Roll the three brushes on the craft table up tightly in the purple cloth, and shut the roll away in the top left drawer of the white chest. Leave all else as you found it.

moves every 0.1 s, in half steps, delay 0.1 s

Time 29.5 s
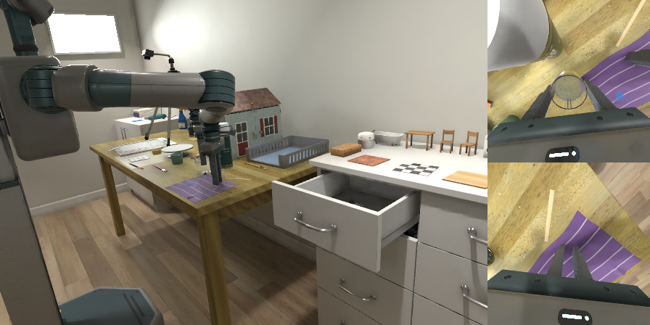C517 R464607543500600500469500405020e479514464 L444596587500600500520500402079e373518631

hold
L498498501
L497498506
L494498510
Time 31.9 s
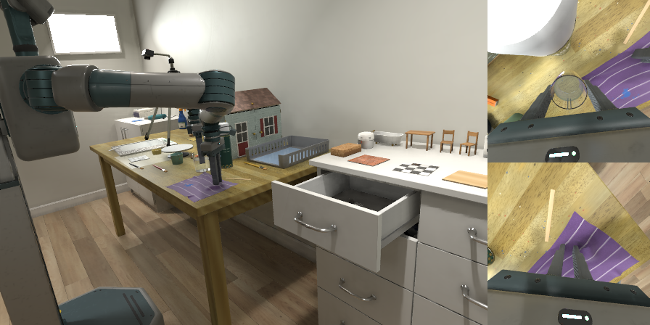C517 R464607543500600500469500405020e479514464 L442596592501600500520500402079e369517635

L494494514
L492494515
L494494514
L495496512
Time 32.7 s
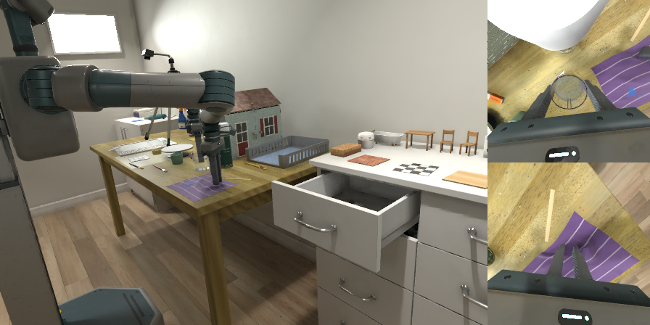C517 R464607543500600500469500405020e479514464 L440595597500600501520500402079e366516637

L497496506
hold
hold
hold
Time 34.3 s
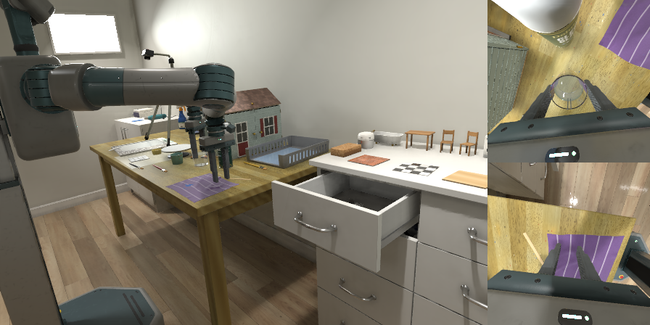C517 R469600530500600500420500440040e479510448 L438594612500600500464501407079e359514642

L498512505500506500500
hold
hold
L497498499
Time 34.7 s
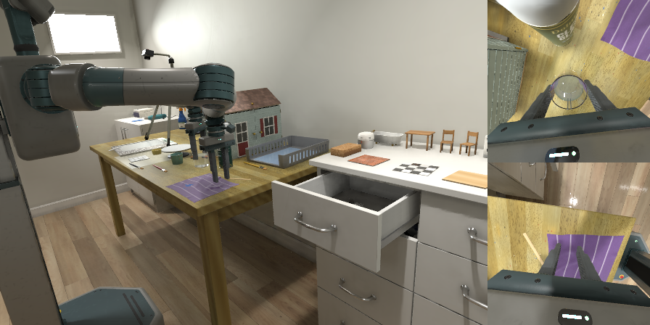C517 R469600530500600500420500440040e479510448 L438596613500600500460500408079e359515643

hold
hold
R499498498500500500494 L497500499500502500514
hold
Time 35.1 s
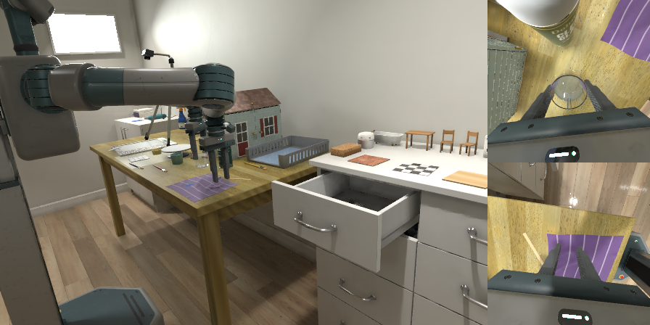C517 R469600530500600500420500440040e479510448 L438596613500600500461500408079e359515643

hold
hold
hold
hold
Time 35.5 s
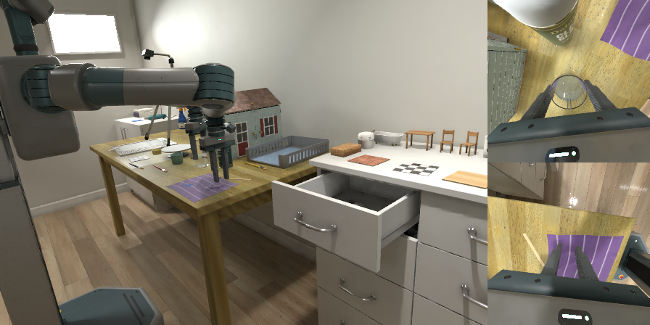C517 R469600530500600500420500440034e479510448 L438596613500600500460500408084e359515643

hold
hold
R502508504 L497482499
R508524507 L497456499499500498500e500470504
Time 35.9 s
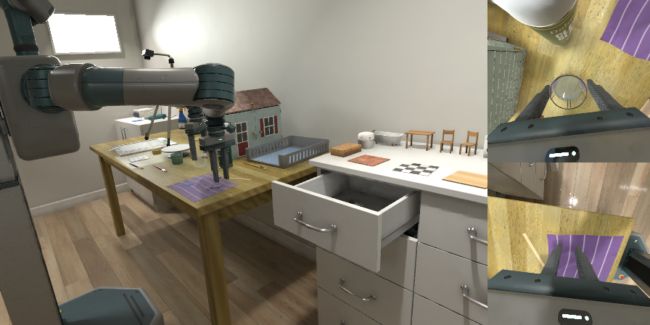C517 R470600530500600500420500440034e479510448 L438596613500600500460500409093e359515643

R512536510 L489426501499502498500e494454510
R510540506 L473408501499506498500
R510532497 L442414501498514501500
R510522485 L405440501498524501500
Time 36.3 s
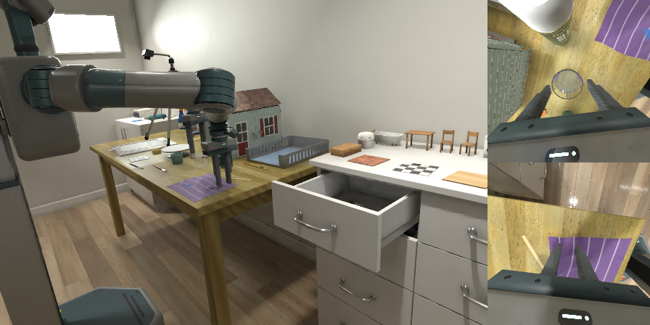C517 R471606531499600500420499440034e479513450 L436585613501600500458501409093e357509644

R516510475499502498500 L376470500498532501500
R522504465 L360486502500536500500
R523488467 L358502501501536502500
R520458478500500500500 L361520499501538502500e392508539
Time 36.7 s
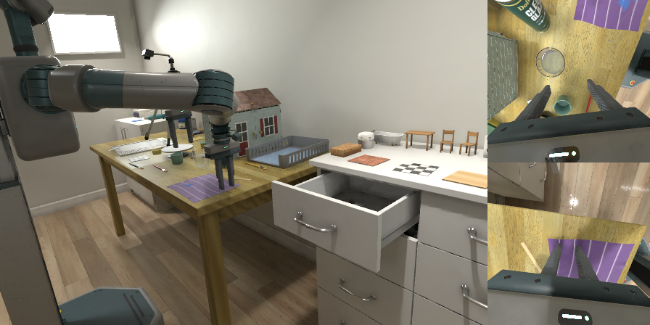C517 R474607528500600500420500441034e478514447 L416579614502600500443501418093e343506652

R524436510 L368544498499538503500e397520532
R533430553502500499500 L375564499499538503500e407528525
R543446590e509480586 L391574499499534503500
R552466615501502497500 L411568500499528503500
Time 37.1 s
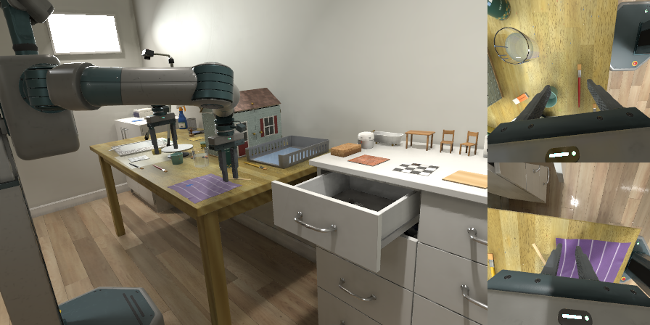C517 R480598532500600500419500441034e479509450 L393588613501600500425501434093e322509659

R556480627 L440548498498520501500
R555490629503502496500
R558494630 L485508497
R558494630503502494500 L495500498500502500500
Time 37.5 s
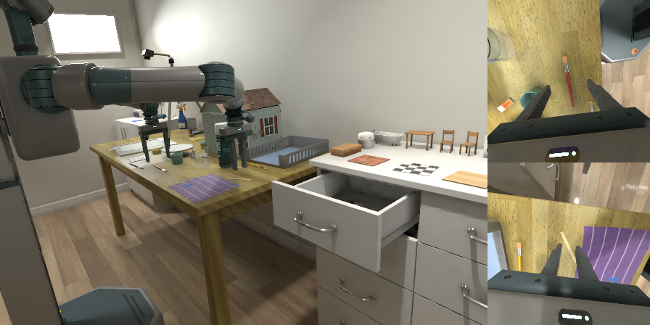C517 R488595551501600501419501442034e479508465 L386595613501600499420500440093e316512660

R559496632
R557494633503502494500
R553496621
R545494601
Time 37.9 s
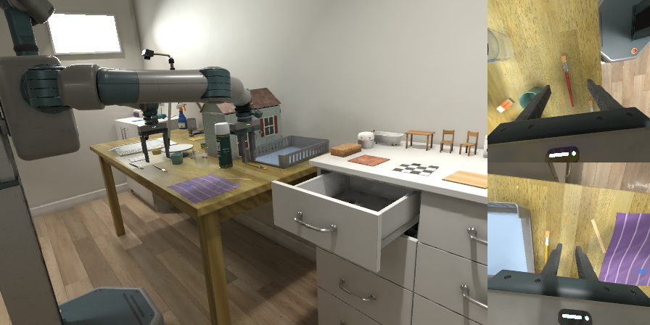C517 R498595573502600501418503442034e475510488 L385595613500600499419500441093e315512660

R532496569
R518496538503500496500
hold
hold
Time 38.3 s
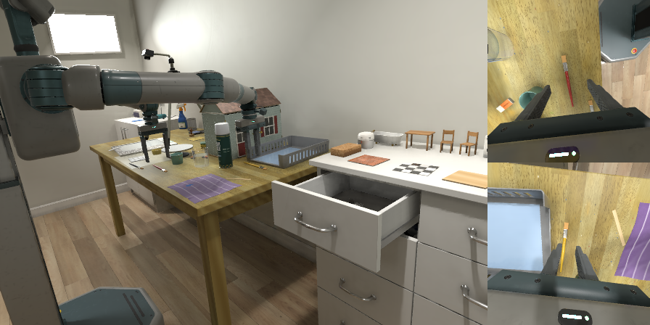C517 R503594585503600502418504443034e469512505 L385595613500600499419500441093e315512660

hold
hold
hold
hold
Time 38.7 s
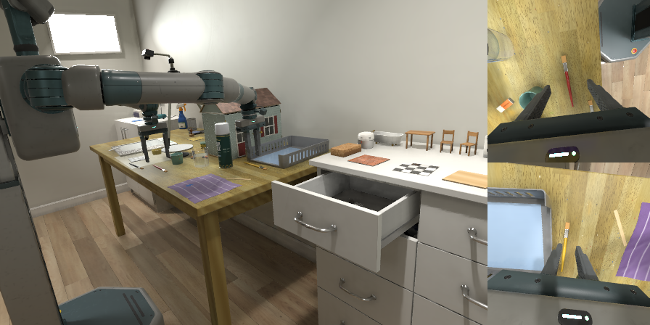C517 R503594585504600503418505442034e468512505 L385595613500600499419500441093e315512660

R500500496
L501498497
hold
R500498496
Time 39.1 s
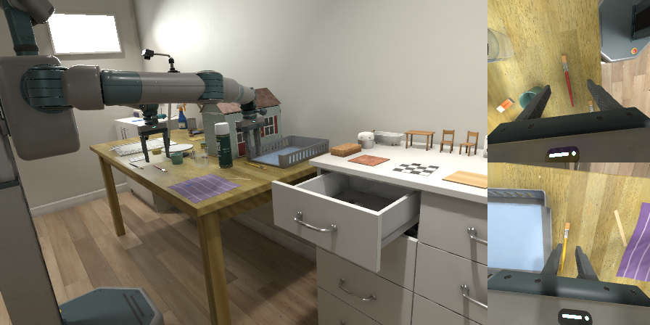C517 R503594585504600503418505443034e469512505 L386595613500600499419500441093e315512660

hold
hold
hold
R505514504502500499497 L501516497500496500460
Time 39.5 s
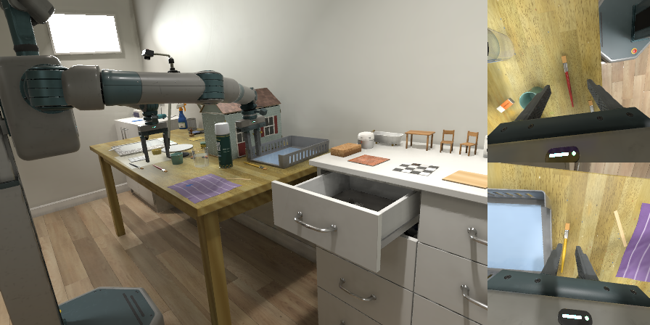C517 R504594585504600503418505443034e469512505 L386595613500600499419500441093e316512660

R511532508502500499497 L501534497503494501460
R512546510 L501548497503494501460
R511550508 L499550498501496502479
R506546503 L499546498500498500500
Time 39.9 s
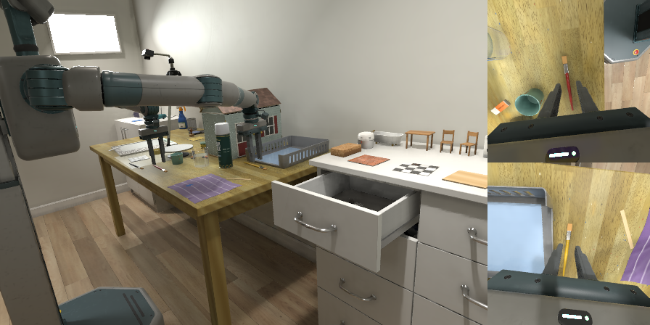C517 R505600586504600503418505443031e467515507 L386600613500600500421500439032e317515659

R503542501 L498540496
R501528497 L501526497
hold
hold
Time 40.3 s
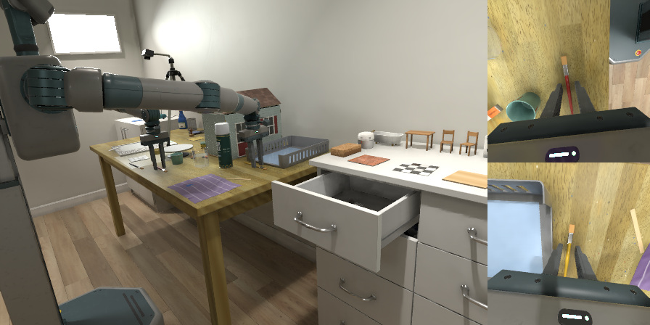C517 R506606587504600503418505443031e465519510 L386607613500600500421500438032e317519658

hold
hold
R498498496499500498469 L499498498500500500468
hold
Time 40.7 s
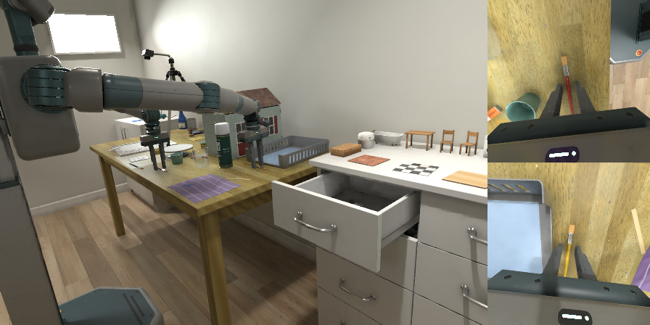C517 R506607587504600503418506443031e465520510 L386607613500600500421500438032e317519658

hold
hold
hold
hold
